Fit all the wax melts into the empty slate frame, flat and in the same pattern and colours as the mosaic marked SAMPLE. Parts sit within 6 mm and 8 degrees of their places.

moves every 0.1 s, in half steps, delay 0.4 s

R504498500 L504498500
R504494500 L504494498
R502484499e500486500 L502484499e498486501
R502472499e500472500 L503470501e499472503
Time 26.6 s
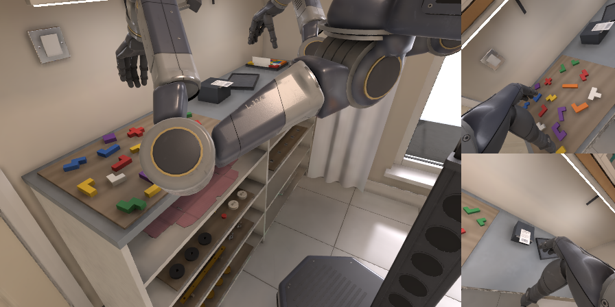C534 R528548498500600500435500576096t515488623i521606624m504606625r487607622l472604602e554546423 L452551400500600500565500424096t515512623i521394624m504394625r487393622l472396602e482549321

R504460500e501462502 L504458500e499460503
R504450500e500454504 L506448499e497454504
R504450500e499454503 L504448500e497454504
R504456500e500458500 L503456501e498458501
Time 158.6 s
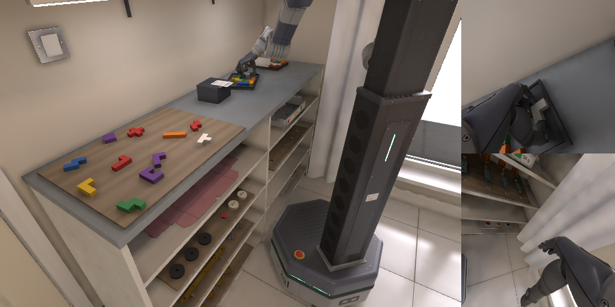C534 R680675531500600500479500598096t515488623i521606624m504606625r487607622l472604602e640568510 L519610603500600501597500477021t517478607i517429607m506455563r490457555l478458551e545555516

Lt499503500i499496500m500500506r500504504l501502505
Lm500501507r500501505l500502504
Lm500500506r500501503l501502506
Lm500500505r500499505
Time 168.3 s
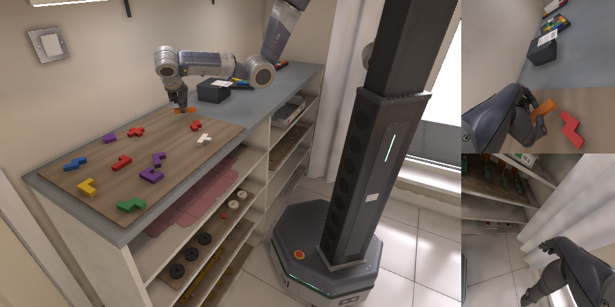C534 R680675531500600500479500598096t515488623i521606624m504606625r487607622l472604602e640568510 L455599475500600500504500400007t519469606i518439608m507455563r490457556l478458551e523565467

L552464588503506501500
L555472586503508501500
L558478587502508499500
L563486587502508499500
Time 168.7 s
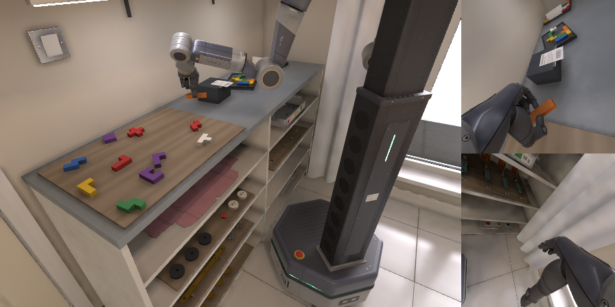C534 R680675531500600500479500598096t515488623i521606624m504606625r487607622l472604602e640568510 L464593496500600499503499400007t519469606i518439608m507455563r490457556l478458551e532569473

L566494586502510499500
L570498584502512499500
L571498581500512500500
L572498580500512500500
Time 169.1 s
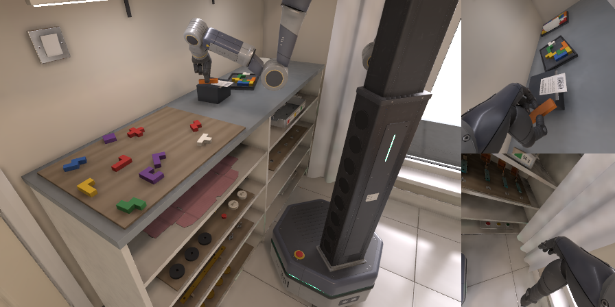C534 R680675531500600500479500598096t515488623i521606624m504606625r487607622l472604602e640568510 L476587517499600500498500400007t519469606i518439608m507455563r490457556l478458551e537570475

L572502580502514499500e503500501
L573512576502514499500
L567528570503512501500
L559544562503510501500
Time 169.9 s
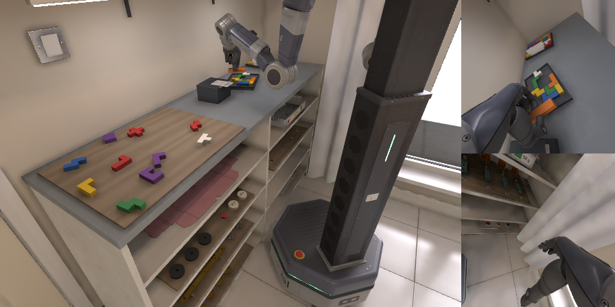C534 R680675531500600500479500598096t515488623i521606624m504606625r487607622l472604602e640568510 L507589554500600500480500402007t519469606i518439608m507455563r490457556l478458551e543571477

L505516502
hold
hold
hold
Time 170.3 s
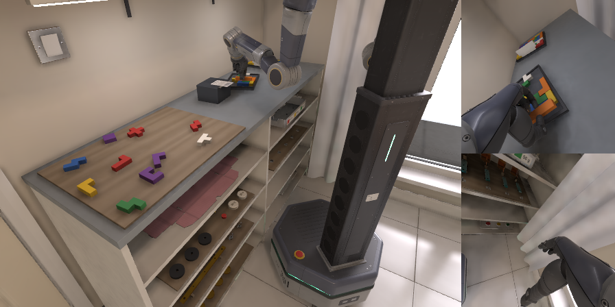C534 R680675531500600500479500598096t515488623i521606624m504606625r487607622l472604602e640568510 L513602561500600500476500403007t519469606i518439608m507455563r490457556l478458551e546571476

Lt499494497
hold
L498498496
hold
hold
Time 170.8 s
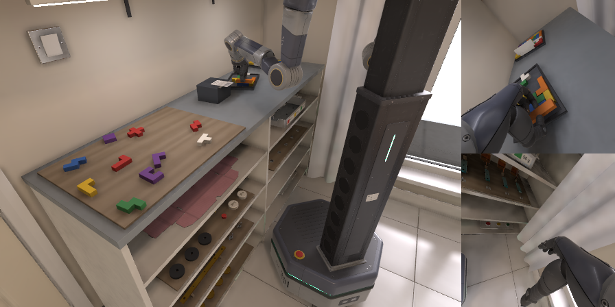C534 R680675531500600500479500598096t515488623i521606624m504606625r487607622l472604602e640568510 L514604562500600500476500403007t519469606i518439608m507455563r490457556l478458551e546572476

hold
hold
hold
hold
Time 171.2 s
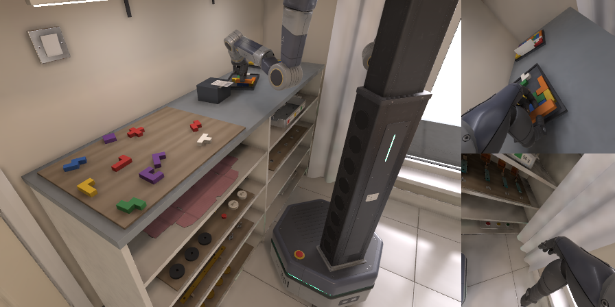C534 R680675531500600500479500598096t515488623i521606624m504606625r487607622l472604602e640568510 L514604562500600500476500403007t518469607i518439608m507455563r490457556l478458551e546572476

L502502499502502499500
L502504499
L501506497
L501508497
L501508497
L501506497
L502506499
L501506502
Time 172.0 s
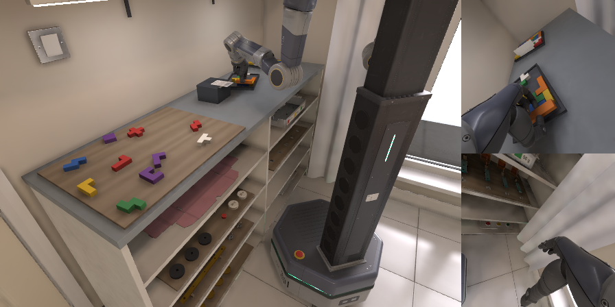C534 R680675531500600500479500598096t515488623i521606624m504606625r487607622l472604602e640568510 L514605562500600501475501403007t518469607i518439608m507455563r490457556l478458551e546572475

L504504503
L504500503500500500500
hold
hold
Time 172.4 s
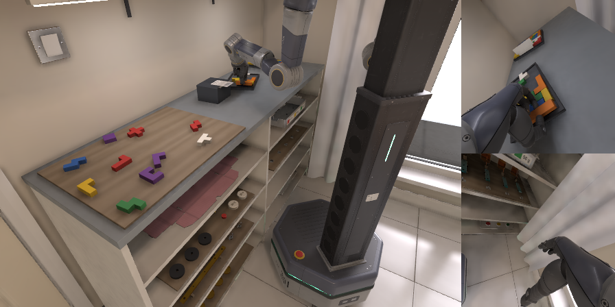C534 R680675531500600500479500598096t515488623i521606624m504606625r487607622l472604602e640568510 L514607562500600501475501403007t518469607i518439608m507455563r490457556l478458551e547572475

hold
hold
hold
hold
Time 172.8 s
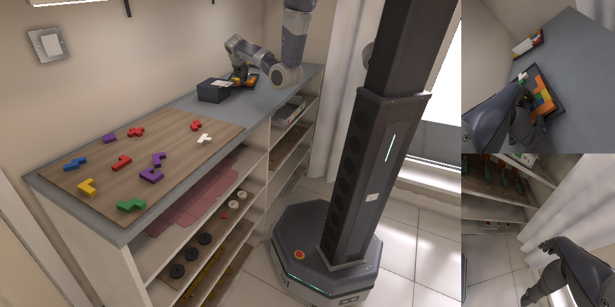C534 R680675531500600500479500598096t515488623i521606624m504606625r487607622l472604602e640568510 L514608563500600501475501403007t518469607i518439608m507455563r490457556l478458551e547572475

Lt500497499i501505498
Lt501500500i500501500
Lt500502500i500498500
Lt500503500i500497500
Lt499505501i499496500
Lt499504500i499494500m500501503r500501502l500501501
Li499496499m500501506r500503503l501503503
Lr500501505l501502505
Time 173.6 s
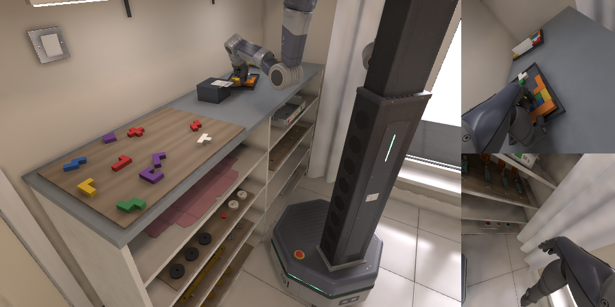C534 R680675531500600500479500598096t515488623i521606624m504606625r487607622l472604602e640568510 L514608563500600501475501403008t518469607i518438609m507455563r490457556l478458551e547572475

Lm500500506r500501503
Lm500500505r500500502l500500502
Lm500500505r500499503l500499503
Lr500499504
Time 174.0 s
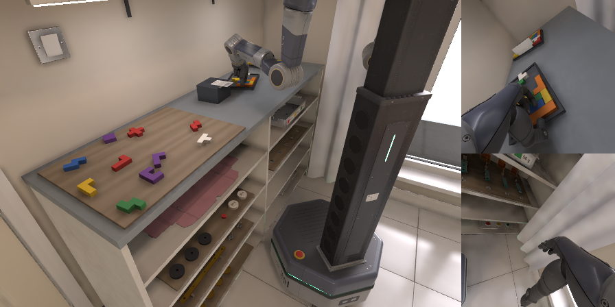C534 R680675531500600500479500598096t515488623i521606624m504606625r487607622l472604602e640568510 L514608563500600501475501403015t517474607i517432608m507456566r490458558l478460552e547572475

Ll500500503
hold
Lr500501501
L499492498t499508500i499492500
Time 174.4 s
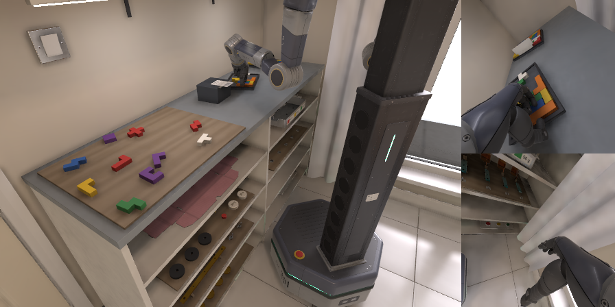C534 R680675531500600500479500598096t515488623i521606624m504606625r487607622l472604602e640568510 L514608563500600501475501403015t517474607i517432608m507456573r490459561l478461556e547572475

L499476498t498508501
L492454493500496500500t499507500r500501501
L482436486500492500500
L467430478500484500500
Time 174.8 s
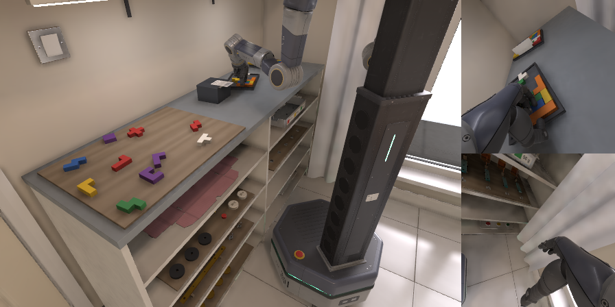C534 R680675531500600500479500598096t515488623i521606624m504606625r487607622l472604602e640568510 L514608563500600501475501403016t517475607i517432608m507456574r490459565l478461559e547572475

L448434467499474498500
L432448457499468498500
L424468448500466500500
L420484445498464501500
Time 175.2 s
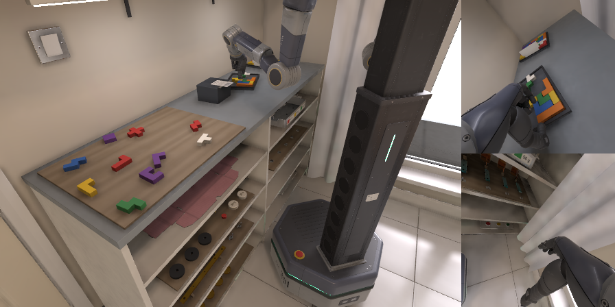C534 R680675531500600500479500598096t515488623i521606624m504606625r487607622l472604602e640568510 L511597561500600501480501402028t516483607i516424608m506456574r490460566l478461559e545571477

L420494441498462501500
L419498439500464500500
L420502437500464500500
L421502434500462500500
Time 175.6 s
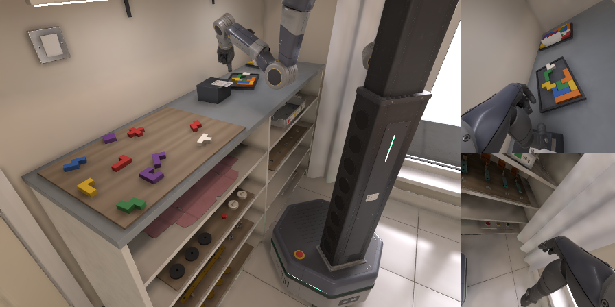C534 R680675531500600500479500598096t515488623i521606624m504606625r487607622l472604602e640568510 L496587551500600501505501400028t516483607i516424608m506456574r490460566l478461559e543571477

L422500431498462501500
L421500429498464501500
L422500427500464500500
L426506425500462500500
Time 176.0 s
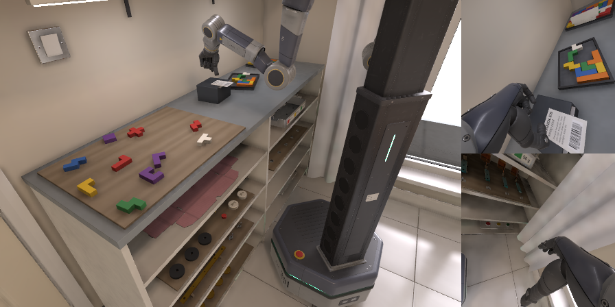C534 R680675531500600500479500598096t515488623i521606624m504606625r487607622l472604602e640568510 L478587537501600501533501406028t516483607i516424608m506456574r490460566l478461559e542571477

L429518423498464501500
L432530424499466503500
L435538425499466503500e488498490
L436538422498466501500
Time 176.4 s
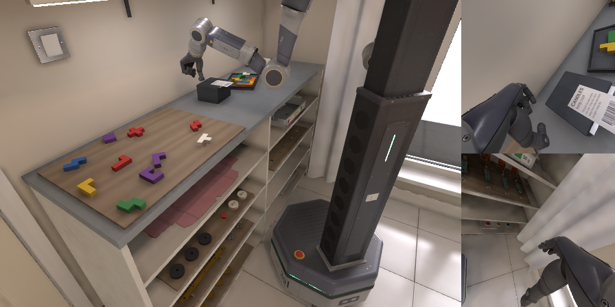C534 R680675531500600500479500598096t515488623i521606624m504606625r487607622l472604602e640568510 L462587523501600501556500417028t516483607i516424608m506456574r490460566l478461559e538570477

L436532420500464500500
L437520417501464502500
L437510413499464503500
L440502409498462501500
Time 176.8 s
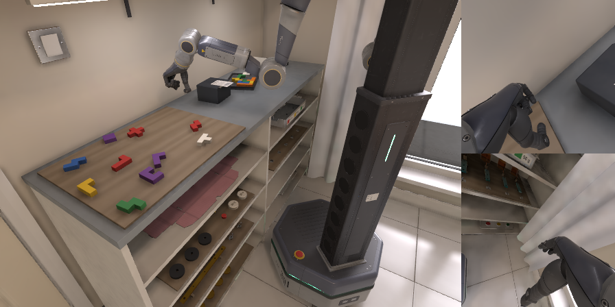C534 R680675531500600500479500598096t515488623i521606624m504606625r487607622l472604602e640568510 L445595504501600500578499438028t516483607i516424608m506456574r490460566l478461559e535569476

L443502410498462501500
L445504409498464501500
L446508408498464501500
L452512414499466503500
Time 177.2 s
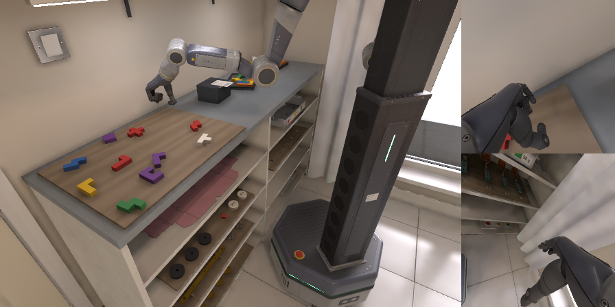C534 R680675531500600500479500598096t515488623i521606624m504606625r487607622l472604602e640568510 L430599485501600500593499462028t516483607i516424608m506456574r490460566l478461559e528567475

L461516425501470502500
L472516442500478500500
L483512461498486501500
L492508479499492503500
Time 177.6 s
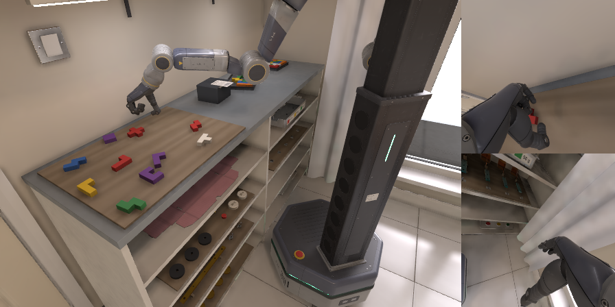C534 R680675531500600500479500598096t515488623i521606624m504606625r487607622l472604602e640568510 L418601465501600500599499489028t516483607i516424608m506456574r490460566l478461559e519563474

L498502492499496503500
hold
hold
hold
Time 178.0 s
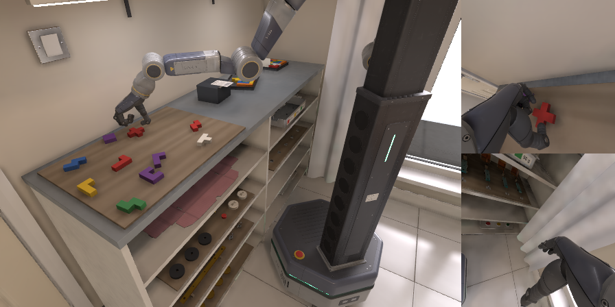C534 R680675531500600500479500598096t515488623i521606624m504606625r487607622l472604602e640568510 L412605454501600501600499504028t516483607i516424608m506456574r490460566l478461559e512559471

hold
L504498498
hold
L504498500
hold
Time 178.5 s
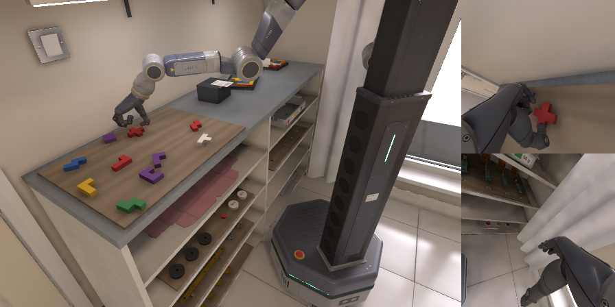C534 R680675531500600500479500598096t515488623i521606624m504606625r487607622l472604602e640568510 L411605453500600500600500506028t516483607i516424608m506456574r490460566l478461559e512559471

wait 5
L503510496
L503520496
L501524497
L502522499
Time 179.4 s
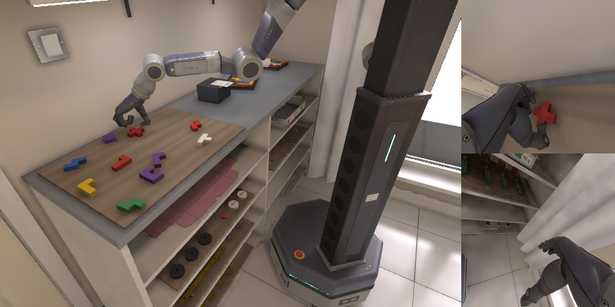C534 R680675531500600500479500598096t515488623i521606624m504606625r487607622l472604602e640568510 L412605454500600500600500506028t516483607i516424608m506456574r490460566l478461559e513559471

L502514499
L504506498
hold
hold
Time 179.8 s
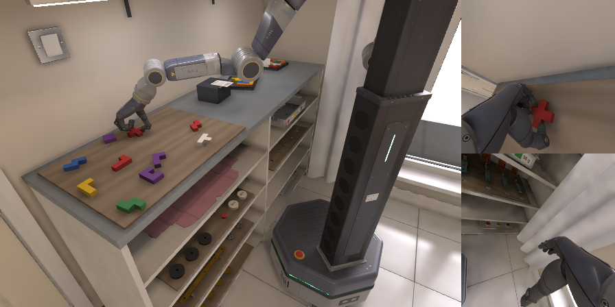C534 R680675531500600500479500598096t515488623i521606624m504606625r487607622l472604602e640568510 L411610453500600500600500506028t516483607i516424608m506456574r490460566l478461559e513559471

hold
Lt501494500i501505500
L502498499
Li501505500
Li500505500
Li500505500
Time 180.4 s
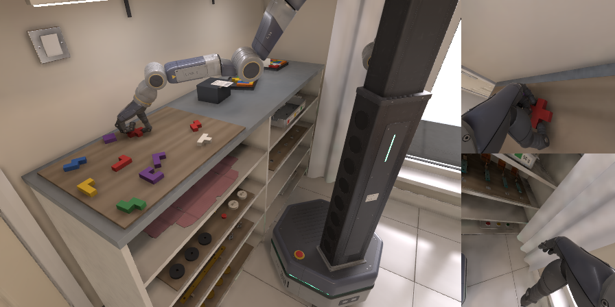C534 R680675531500600500479500598096t515488623i521606624m504606625r487607622l472604602e640568510 L412611453500600500600500506028t516483607i516424608m506456574r490460566l478461559e513559471

Lt500501499i500502500
Li500502499m500500499r500500499l501500500
Lt500497498i501504498m500500497r500500497l501500498
Lt500494498i501506497
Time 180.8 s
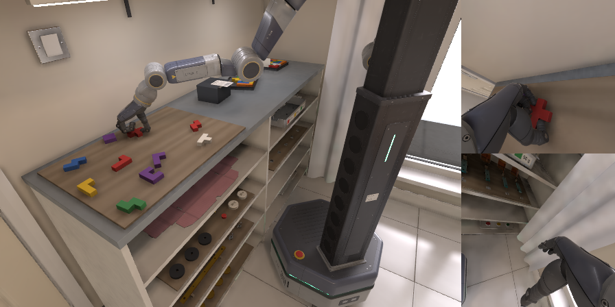C534 R680675531500600500479500598096t515488623i521606624m504606625r487607622l472604602e640568510 L412611453500600500600500506019t517477607i517430608m506456574r490460566l478461559e513559471

Lm500500497r500500497l501500497
L504490498t500492498i501509497m500500497r500500497
L502478499m500500497r500500497l500500498
L502468499m500500497r500500497l500500498
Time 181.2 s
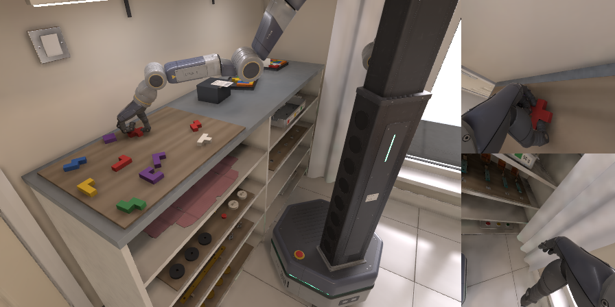C534 R680675531500600500479500598096t515488623i521606624m504606625r487607622l472604602e640568510 L412611453500600500600500506019t517478606i517432607m507456573r490460565l479461559e513559471

L502464499m500500497r500500497l500500498
L502472499
Lt500493497m500500497r500499497l500499498
hold
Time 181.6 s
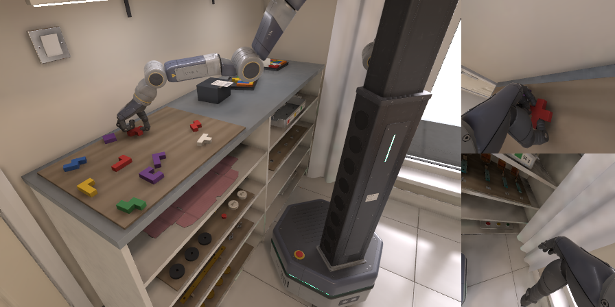C534 R680675531500600500479500598096t515488623i521606624m504606625r487607622l472604602e640568510 L412610453500600500600500506018t517477607i517432608m507456569r490460561l479461555e513559471

hold
L512492510500498500500m500499498r499499499l500499499
L521486525
L533482544500496500500
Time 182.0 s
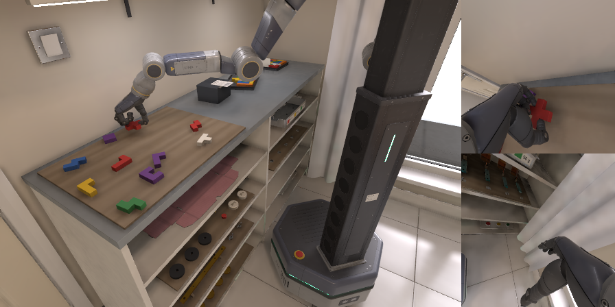C534 R680675531500600500479500598096t515488623i521606624m504606625r487607622l472604602e640568510 L412604453500600500600500506018t517477607i517432608m507456566r491460558l479460553e512559471

L542480559500494500500r500498499l500499499
L552484575500492500500
L558488583500492500500
L562492586502492499500
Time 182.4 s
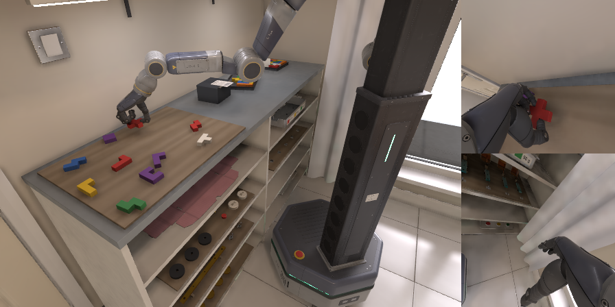C534 R680675531500600500479500598096t515488623i521606624m504606625r487607622l472604602e640568510 L413603456500600500600500506018t517477607i517432608m507455563r490459557l478459552e515560473

L563494587501492497500
L563494587499490498500
L562492586500490500500
L563482583502492499500
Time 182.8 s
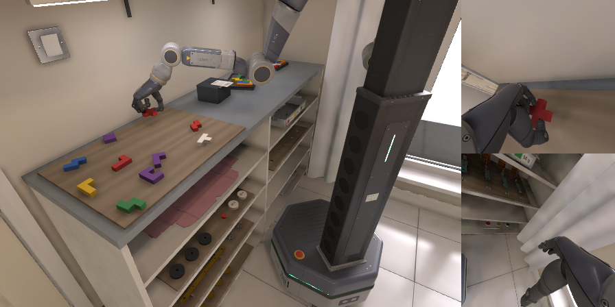C534 R680675531500600500479500598096t515488623i521606624m504606625r487607622l472604602e640568510 L424600473500600500599500512018t517477607i517432608m507455563r490457556l478458551e526566478

L563472583501492497500
L562466581501492497500
L561462579502492499500
L561462579500492500500
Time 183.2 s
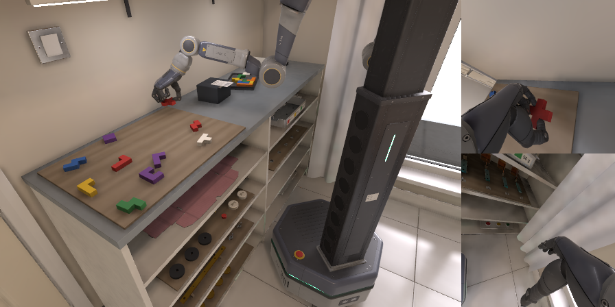C534 R680675531500600500479500598096t515488623i521606624m504606625r487607622l472604602e640568510 L438598492500600500598500519018t517477607i517432608m507455563r490457556l478458551e537569480

L564468580499492498500
L566482581501492497500e494496519
L566492581501492497500
L568498580499492498500
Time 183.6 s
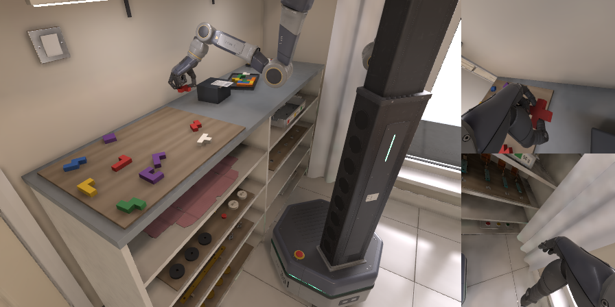C534 R680675531500600500479500598096t515488623i521606624m504606625r487607622l472604602e640568510 L450593509500600501597500525018t517477607i517432608m507455563r490457556l478458551e541570482

L569498582500492500500
L571500581500492500500
L570498579502492499500
L572500579502492499500
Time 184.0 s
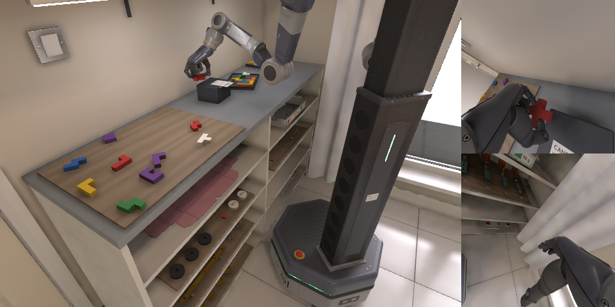C534 R680675531500600500479500598096t515488623i521606624m504606625r487607622l472604602e640568510 L466587530500600501595499532018t517477607i517432608m507455563r490457556l478458551e541569486

L573504578499492498500
L573512576499492498500
L569524573502492499500
L568534571502492499500
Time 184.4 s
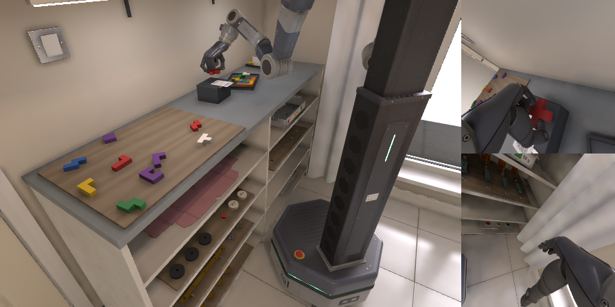C534 R680675531500600500479500598096t515488623i521606624m504606625r487607622l472604602e640568510 L481587548500600501592500538018t517477607i517432608m507455563r490457556l478458551e541567494

L567540570502492499500
L567540570502492499500
L566536568502492499500
L560530560502494499500
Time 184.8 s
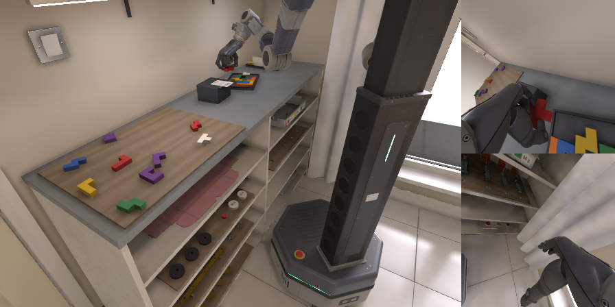C534 R680675531500600500479500598096t515488623i521606624m504606625r487607622l472604602e640568510 L497591566500600501590500544018t517477607i517432608m507455563r490457556l478458551e543562505

L550524549502494499500
L536516533
L523510520500498500500
L510504506
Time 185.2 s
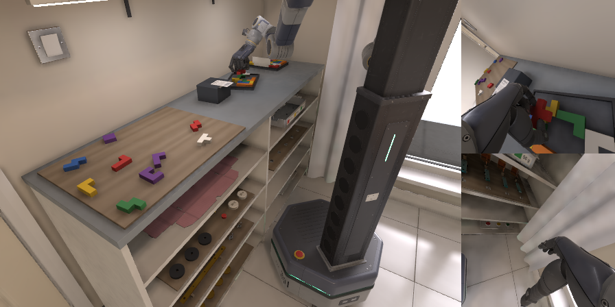C534 R680675531500600500479500598096t515488623i521606624m504606625r487607622l472604602e640568510 L512600582500600501587500550018t517477607i517432608m507455563r490457556l478458551e548554518

hold
L499500498501500497500
hold
hold
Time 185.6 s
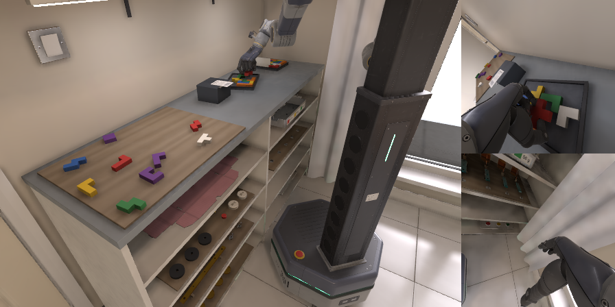C534 R680675531500600500479500598096t515488623i521606624m504606625r487607622l472604602e640568510 L520604591500600501585500553018t517477607i517432608m507455563r490457556l478458551e551546527

hold
L500498496
hold
hold
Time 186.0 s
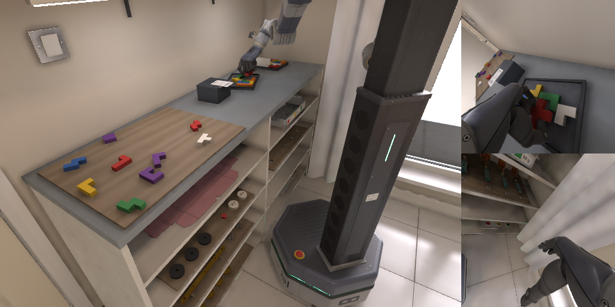C534 R680675531500600500479500598096t515488623i521606624m504606625r487607622l472604602e640568510 L521604591501600501585499553018t517477607i517432608m507455563r490457556l478458551e551545527

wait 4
L498498496
hold
hold
hold
L499502498501500502500
